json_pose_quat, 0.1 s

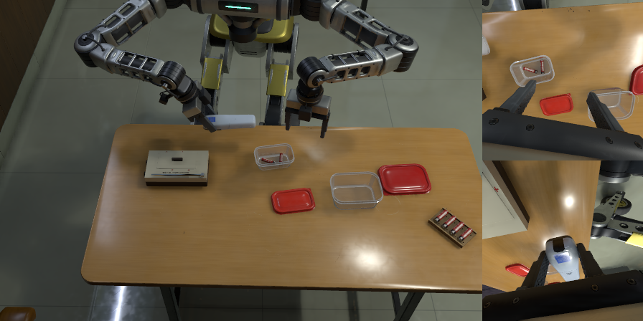R 359 -42 626, -9 46 -88, -98 -19 0, 48. L 399 235 678, 0 0 -100, 15 99 0, 88. Base. Camera 1411 231 1755, -63 -11 -77, -16 99 -1
{"right": {"position": [0.359, -0.042, 0.626], "rotation": [0.155, -0.748, 0.618, 0.188], "gripper": 0.048}, "left": {"position": [0.399, 0.235, 0.678], "rotation": [0.003, -0.077, -0.997, -0.002], "gripper": 0.088}, "base": [0.000, 0.000, 0.000]}

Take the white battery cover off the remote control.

{"right": {"position": [0.359, -0.043, 0.626], "rotation": [0.155, -0.747, 0.618, 0.189], "gripper": 0.038}, "left": {"position": [0.398, 0.234, 0.677], "rotation": [0.002, -0.079, -0.997, -0.002]}}
